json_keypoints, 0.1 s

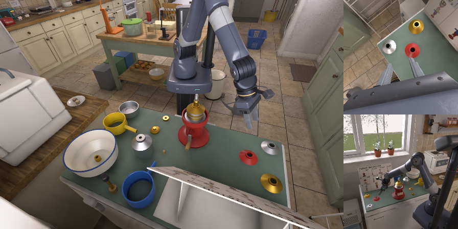R 512 306 163, 25 35 -90, 82 -57 0, 47. Base. Camera 991 58 645, -71 -12 -69, -12 99 -5
{"arm": {"points": [482.3, 263.8, 271.6, 484.2, 325.0, 163.0, 539.4, 286.5, 163.2]}, "base": [0.0, 0.0, 0.000]}

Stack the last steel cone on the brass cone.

{"arm": {"points": [487.6, 305.3, 244.3, 489.8, 366.9, 136.0, 545.0, 328.4, 136.1]}}
